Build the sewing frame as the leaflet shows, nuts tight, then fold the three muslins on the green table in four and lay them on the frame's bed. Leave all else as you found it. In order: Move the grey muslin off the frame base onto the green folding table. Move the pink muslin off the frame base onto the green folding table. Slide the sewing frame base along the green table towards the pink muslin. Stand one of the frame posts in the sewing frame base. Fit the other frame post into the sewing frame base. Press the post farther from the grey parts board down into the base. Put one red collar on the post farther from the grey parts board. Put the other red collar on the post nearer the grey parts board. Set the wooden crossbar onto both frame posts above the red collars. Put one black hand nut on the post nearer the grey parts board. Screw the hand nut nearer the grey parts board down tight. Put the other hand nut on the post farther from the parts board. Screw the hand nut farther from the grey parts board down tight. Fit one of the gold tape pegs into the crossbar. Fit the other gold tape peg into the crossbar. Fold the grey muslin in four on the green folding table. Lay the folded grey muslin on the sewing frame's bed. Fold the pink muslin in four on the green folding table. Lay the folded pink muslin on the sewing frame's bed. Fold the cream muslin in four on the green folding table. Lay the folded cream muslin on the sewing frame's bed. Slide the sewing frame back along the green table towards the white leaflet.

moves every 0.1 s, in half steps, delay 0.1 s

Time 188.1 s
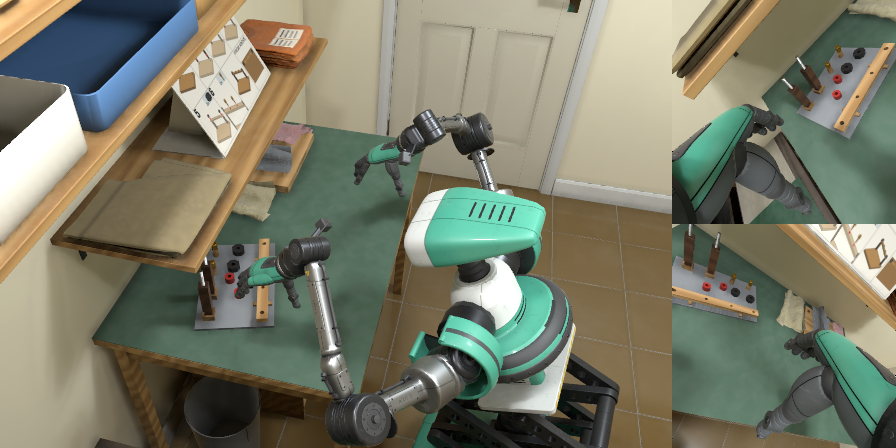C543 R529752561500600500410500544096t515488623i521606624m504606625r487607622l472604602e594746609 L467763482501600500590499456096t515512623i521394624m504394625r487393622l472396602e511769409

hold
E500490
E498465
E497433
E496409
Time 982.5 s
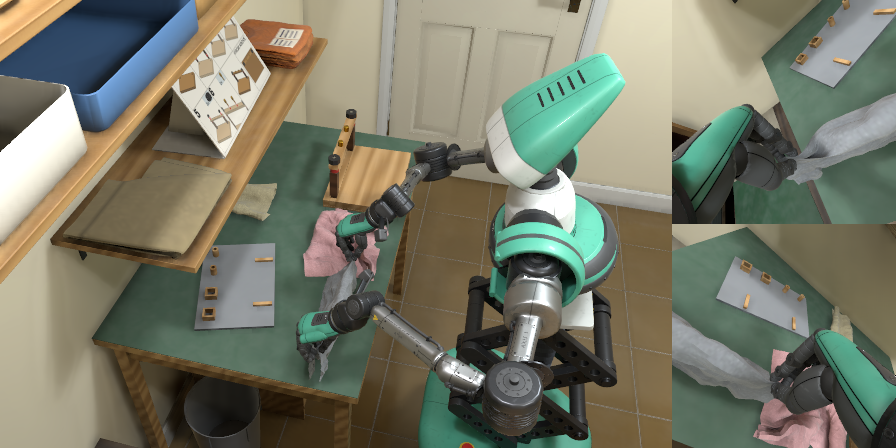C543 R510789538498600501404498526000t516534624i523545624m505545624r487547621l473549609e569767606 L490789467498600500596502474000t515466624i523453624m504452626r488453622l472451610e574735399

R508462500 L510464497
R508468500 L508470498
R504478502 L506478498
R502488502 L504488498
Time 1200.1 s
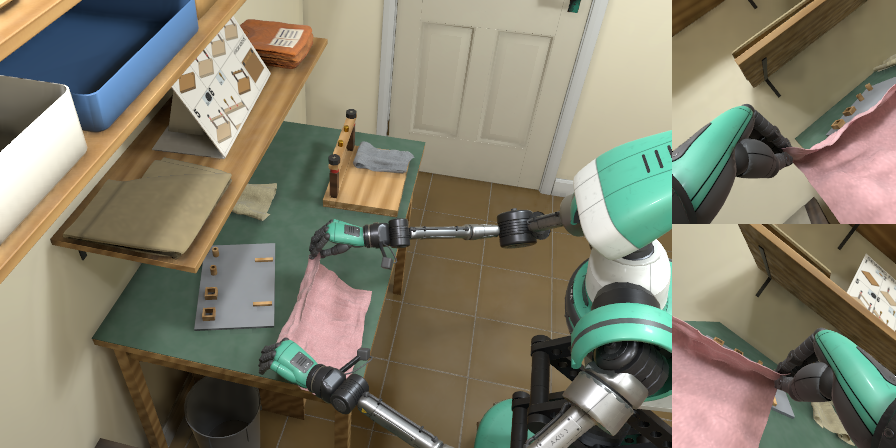C543 R489792540432573504427432504000t513544625i521552626m504548626r487547621l472549610e621786557 L467791458444573539560568458000t512456624i520449626m503451625r488453622l473451609e577773381

R502508500500500502500 L504508499
R504514499 L508512499502500502500
R506518499499500504500 L510516498
R508520499 L514518498503500504500
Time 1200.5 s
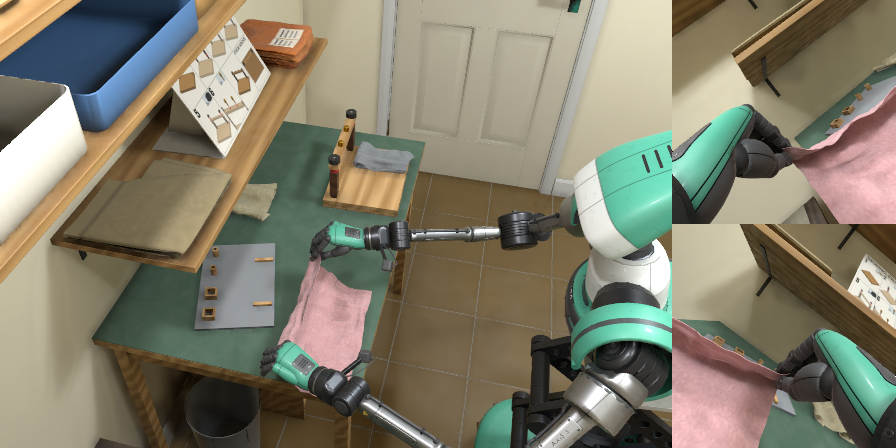C543 R489794540431573504427431504000t513544625i521552626m504548626r487547621l472549610e621787557 L468793458443572539560569459000t512456624i520449626m503451625r488453622l473451609e578774381

R511520496501500504500 L518520497
R513516496 L522516496503502504500
R518512497500500502500 L524512496
R524510496 L525508494
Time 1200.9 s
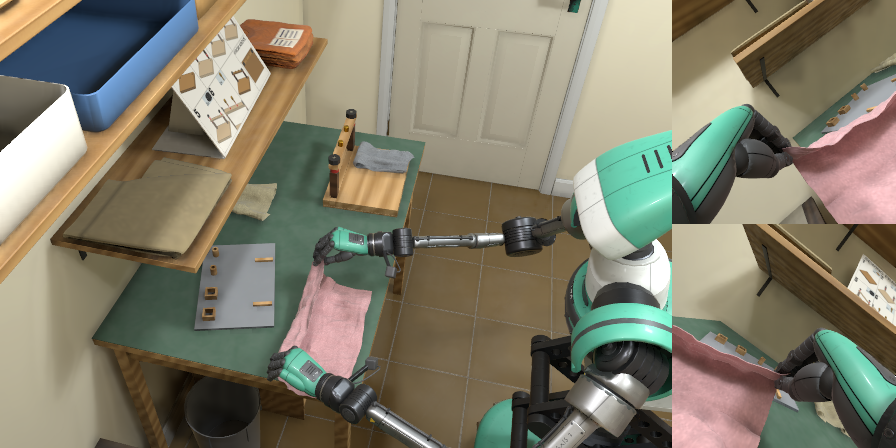C543 R491798539430571504429430504000t513544625i521551626m504548626r487547621l472549610e624791555 L471797458442571541558571459000t512456624i520449626m503451625r488453622l473451609e582777380

R529510493 L528508495
R529508493e527510506 L529508493
R529508493e527510504 L529508493
R527508493501500504500e528514497 L529508493
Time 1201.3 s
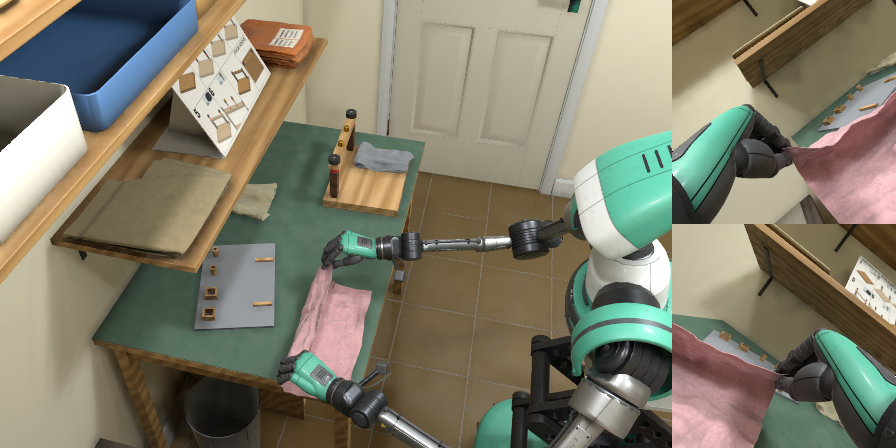C543 R497800538429571504429429504000t513544625i521551626m504548626r487547621l472549610e629793555 L477799456442571541558571459000t512456624i520449626m503451625r488453622l473451609e587780378

R526510496 L530510495502502502500
R526512496499500506500 L530510495503502504500
R528512495 L527512493503502506500
R527512493501500506500 L528512495503502506500
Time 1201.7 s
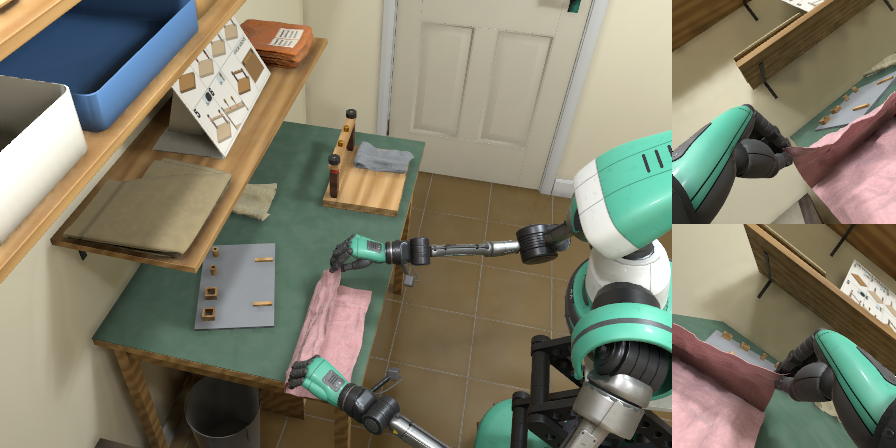C543 R502802537427568504432427504000t513544625i521551626m504548626r487547621l472549610e635796554 L483801455441569542556572460000t512456624i520449626m503451625r488453622l473451609e592783375

R525510494501500506500 L528514495503502504500
R525514494501500506500 L528514495503504504500
R525512494 L525514494503504504500
R526514496501500504500 L526514496505502503500
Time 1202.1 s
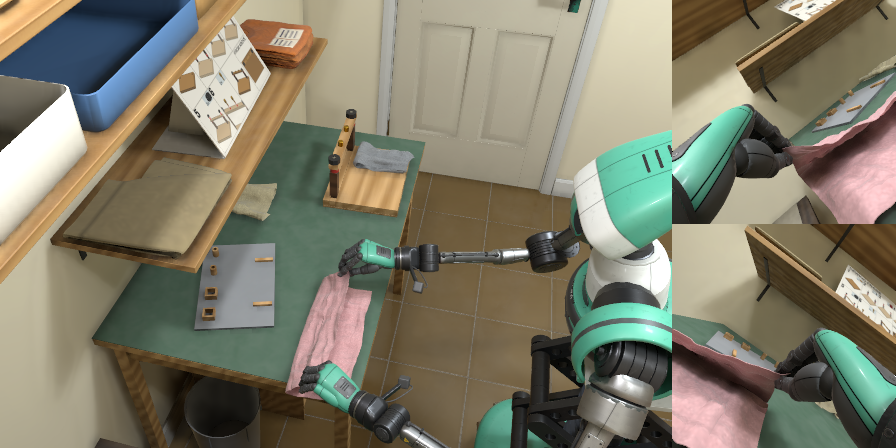C543 R508805536425566504435424503000t513544625i521551626m504548626r487547621l472549610e642800550 L488803454440566544553575460000t512456624i520449626m503451625r488453622l473451609e597785373

R524512496 L526514496503502504500
R524514496 L525516494
R523514494 L523514494
R523516494 L526516496
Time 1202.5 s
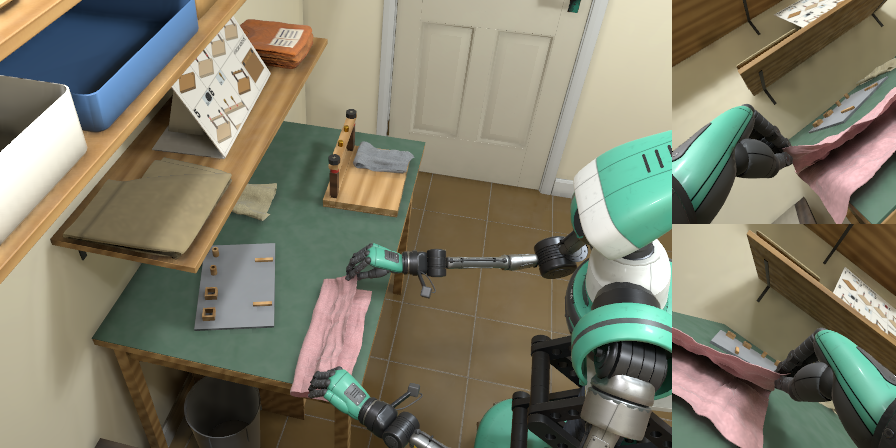C543 R513807535424565504436424503000t513544625i521551626m504548626r487547621l472549610e647802547 L493806452439564546551576461000t512456624i520449626m503451625r488453622l473451609e602785371

R524516496 L526516496
R524516496 L523516494
R523516494 L524518496
R521516494 L524518496
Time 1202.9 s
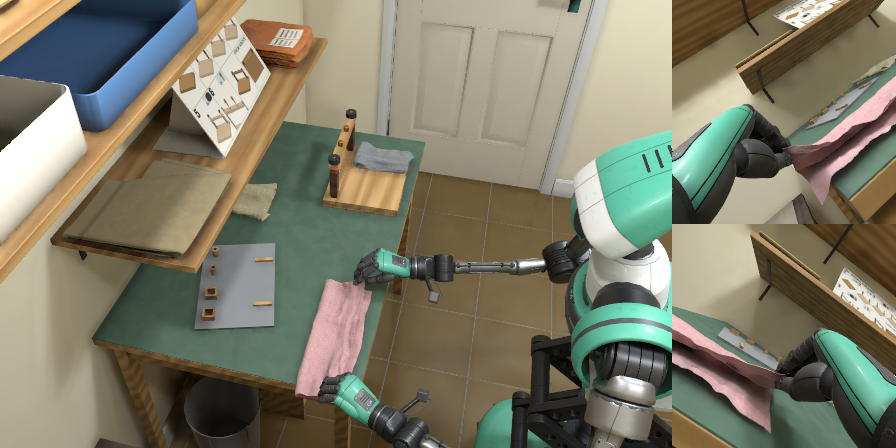C543 R518811533424564504436424503000t513544625i521551626m504548626r487547621l472549610e652804545 L498810451439565546551576461000t512456624i520449626m503451625r488453622l473451609e606787370

R520516497 L522516496502500500500
R518514497 L518514497
R515510495 L516512497
R511510496 L512510498
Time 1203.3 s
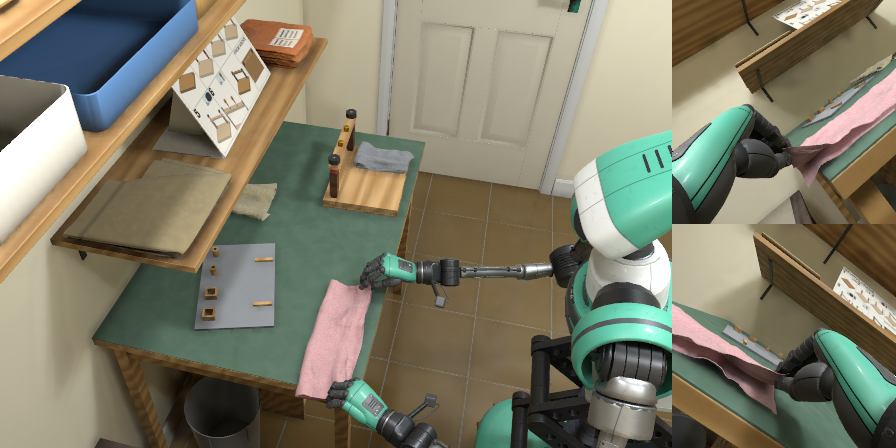C543 R522814533424565504436424503000t513544625i521551626m504548626r487547621l472549610e657805542 L503813450439564546551577461000t512456624i520449626m503451625r488453622l473451609e611788370

R508506499 L510508496
hold
hold
R500500500
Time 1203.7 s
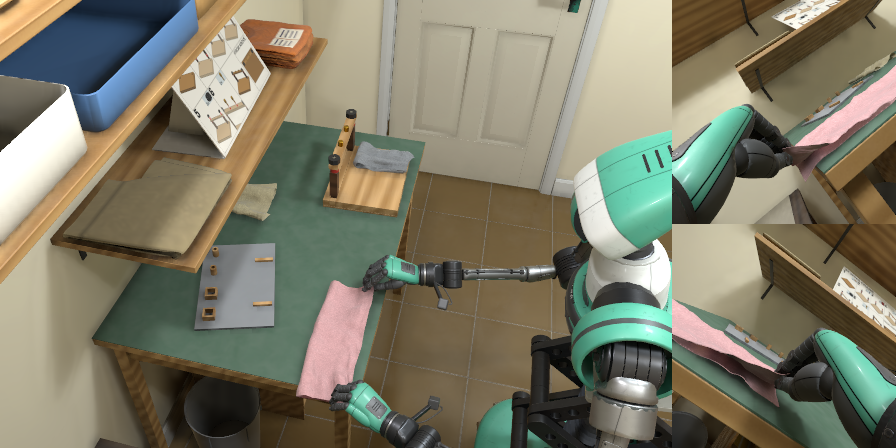C543 R523815532424565504435424503000t513544625i521551626m504548626r487547621l472549610e659806541 L504815450439564546551577461000t512456624i520449626m503451625r488453622l473451609e612789369

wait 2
R498498500t504519492 L498498502t505482493
R498496500t503511495i499494497m500500498r500506501l499505500 L498496502t504490496i500507498m500499499r499495501l499495500
R496496501t502494499i500507500m499511500r500511500l499512501 L498496502t503507499i501493500m499489500r500489501l497486501
R496496501t502482500i500516500m500516500r499520500l500518500 L496494503t503518500i501484500m500484500r499480500l499480500
R496496501t502480500i500518500m500518500r500514500 Lt503520500i500481500m500488500r500485500l500485500
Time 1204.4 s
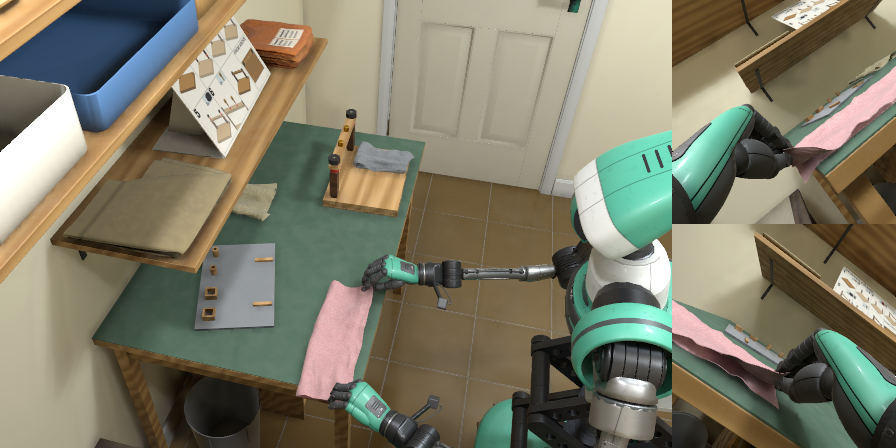C543 R522815532424565504436424503000t513543624i521553626m504551625r487552622l471554610e658805541 L504814450439564546551577461000t512457624i521449626m503448625r487449622l472446610e612789369

R496494499t501483501i500514499m500514500r501509500l501507499 L496496503i500485499m501489500r501492499
R496494499t500494500i500505500m500507500r501506500l501506499 L496496503t500506500i500494499r501495499l501495499
R496494501m500502500 L496494503i500499500
R496496501t500501500i500498500r500503500 L496494503
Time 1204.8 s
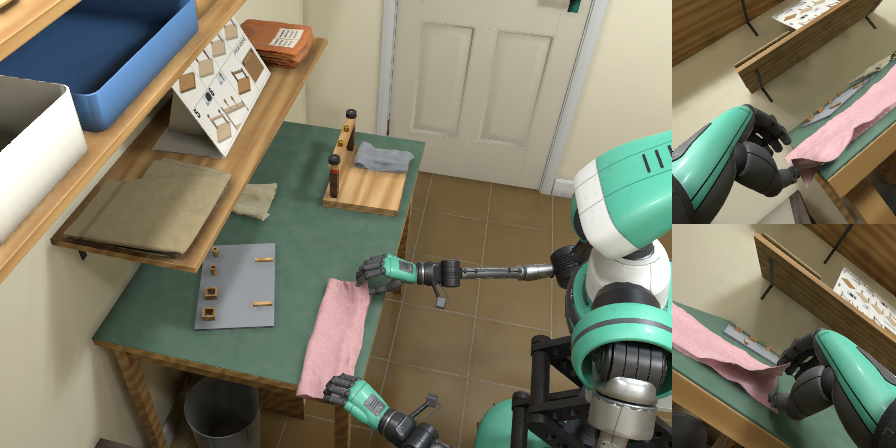C543 R521814532424565504436424503031t515523624i521571625m504569625r488567622l472568609e657805541 L503813451439564546551577461029t515476624i521431625m503432625r488434622l472431610e611789370

R498496500t500501500
R506498501 L505498495
R516498501 L512502488
R525500502 L518502485
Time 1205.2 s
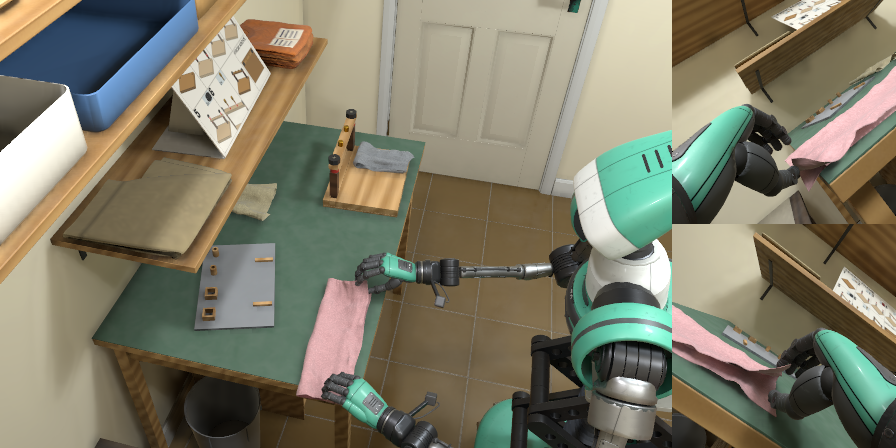C543 R521813532424565504436424503029t515524624i521569625m504569625r488570622l473571609e657805542 L503813451439564546551577461030t515476624i521431625m504431625r488431621l472429609e611789370

R527498504 L518500485
R527500506 L519502481
R529500505 L521504478
R533500504 L523504478
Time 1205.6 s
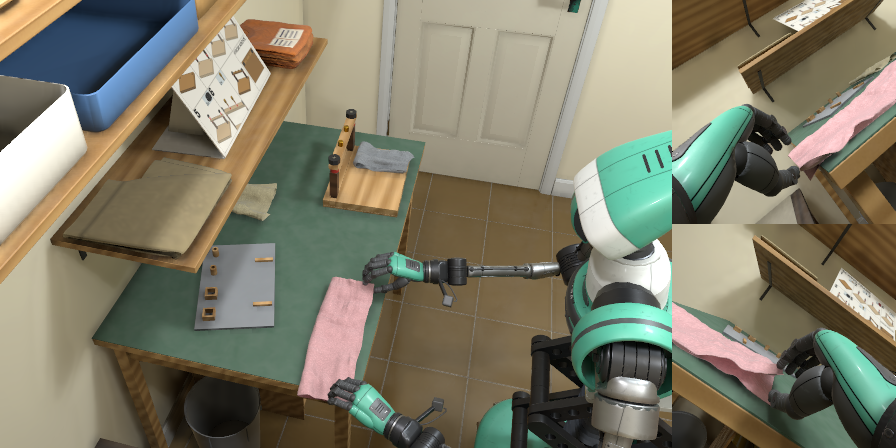C543 R527813533424565504436424503029t515525624i521569625m504569625r488570622l473571609e662805543 L506813447439564546551577461030t515476624i521431625m504431625r488431621l472429609e615787367

R533500504 L523502478
R521500503 L516502485
hold
L500500500
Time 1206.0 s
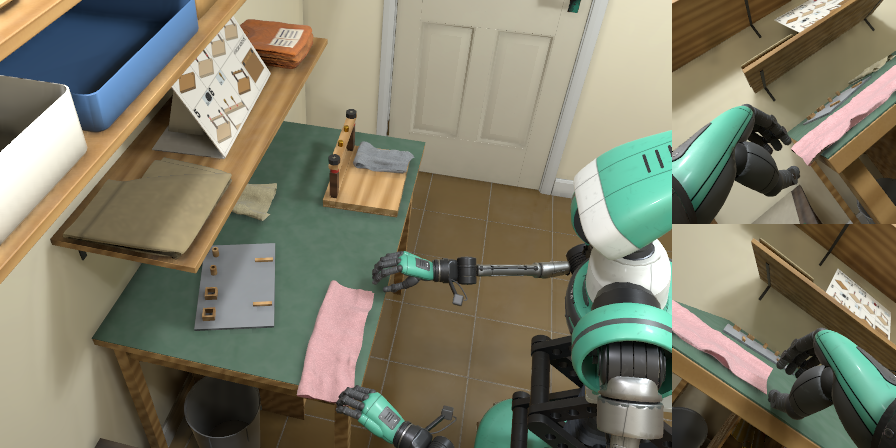C543 R533813534424565504436424503029t515525624i521569625m504569625r488570622l473571609e668804543 L511814443439564546551577462030t515476624i521431625m504431625r488431621l472429609e619785363

hold
R502498500 Lt500503500i500497500m500497500r500496500l500497500
R509496503 L505500495500504500500t500508500i500491500m500491500r500490500l500492500
R517494503500498498500 L508500486500510500500t500509500i500490500m500491500r500490500l501492500
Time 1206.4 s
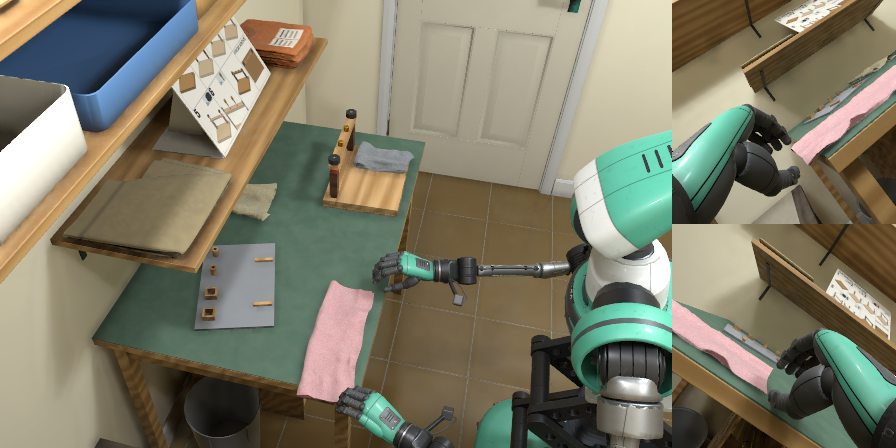C543 R533813534424565504436424503029t515525624i521569625m504569625r488570622l473571609e668804543 L511814443439564546551577461031t515476624i521431625m504430625r488430621l472428609e619785363

R527490506499494496500e520480547 L510500478500516502500t500507500l500494500
R536486506499492494500e527472564 L513498471502522502500l500496500
R540484509501490494500 L517498469502524502500
R542484509501490492500 L515500467502526502500
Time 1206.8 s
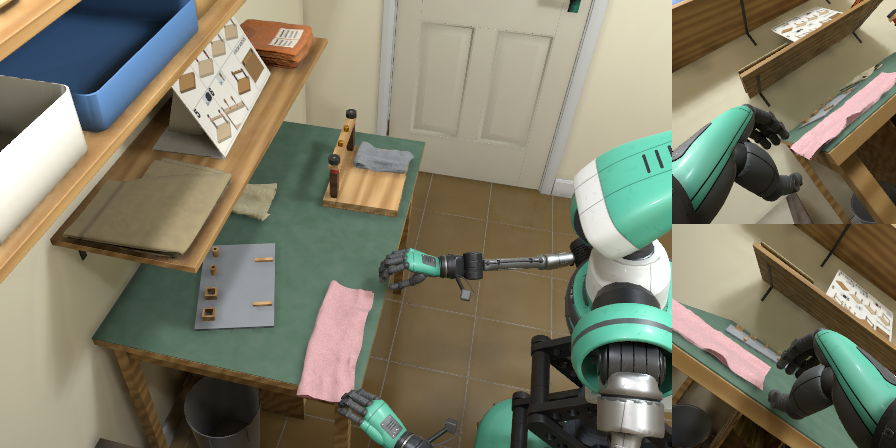C543 R538811535425566501434425501029t515525624i521569625m504569625r488570622l473571609e673801550 L513814439443563553546578457049t515485624i521421625m504421625r488421621l472419609e613773356

R540482511501490492500 L511500470502526502500
R541484513499490492500 L509500472502526500500
R541484515499490494500 L506500477502526500500
R539484516501490492500 L503500481502526502500
